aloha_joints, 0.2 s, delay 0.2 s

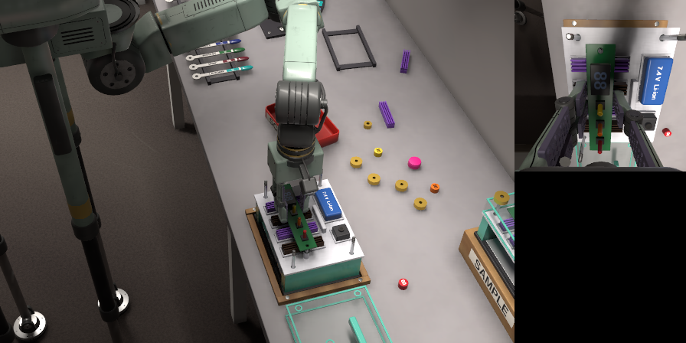R joints -3 104 80 112 73 93 -20, 480 -362 117, 0 0 -100, 100 -1 0, 31. Torso joints 618. Base. Camera 164 -1179 1135, 20 65 -73, 96 -29 0
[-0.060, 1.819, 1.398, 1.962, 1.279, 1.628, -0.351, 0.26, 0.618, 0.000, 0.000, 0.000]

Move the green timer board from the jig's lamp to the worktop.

[-0.058, 1.858, 1.332, 1.875, 1.224, 1.701, -0.292, 0.18, 0.617, 0.000, 0.000, 0.000]
